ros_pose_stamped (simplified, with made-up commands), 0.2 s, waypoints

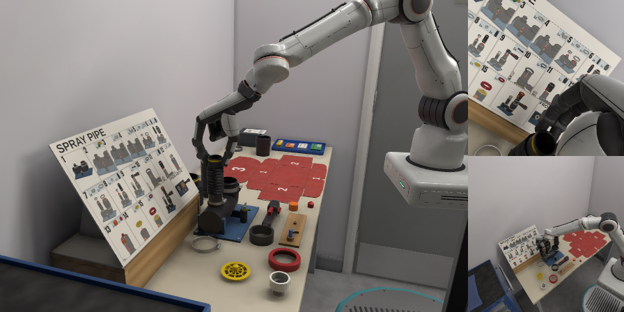R 732 244 259, 2 2 -100, 97 -23 1, 29, tips 21 42 176, 33 94 178, 8 93 177, -14 61 79, -31 60 72. Base. Camera 573 1182 586, 11 -94 -32, -99 -12 1
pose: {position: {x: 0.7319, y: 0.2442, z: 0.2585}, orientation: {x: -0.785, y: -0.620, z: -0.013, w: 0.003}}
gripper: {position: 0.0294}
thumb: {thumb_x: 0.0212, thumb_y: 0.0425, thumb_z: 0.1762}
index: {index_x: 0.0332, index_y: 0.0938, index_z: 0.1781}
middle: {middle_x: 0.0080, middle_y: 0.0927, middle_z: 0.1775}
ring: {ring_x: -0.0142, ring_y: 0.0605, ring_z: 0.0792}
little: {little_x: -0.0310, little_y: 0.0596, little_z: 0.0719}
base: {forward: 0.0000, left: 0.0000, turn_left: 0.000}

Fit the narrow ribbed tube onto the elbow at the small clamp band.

pose: {position: {x: 0.7379, y: 0.1936, z: 0.2694}, orientation: {x: -0.793, y: -0.610, z: -0.009, w: 0.000}}
gripper: {position: 0.0148}
thumb: {thumb_x: 0.0261, thumb_y: 0.0843, thumb_z: 0.1601}
index: {index_x: 0.0302, index_y: 0.0707, index_z: 0.1708}
middle: {middle_x: 0.0075, middle_y: 0.0732, middle_z: 0.1695}
ring: {ring_x: -0.0144, ring_y: 0.0610, ring_z: 0.0790}
little: {little_x: -0.0303, little_y: 0.0595, little_z: 0.0718}
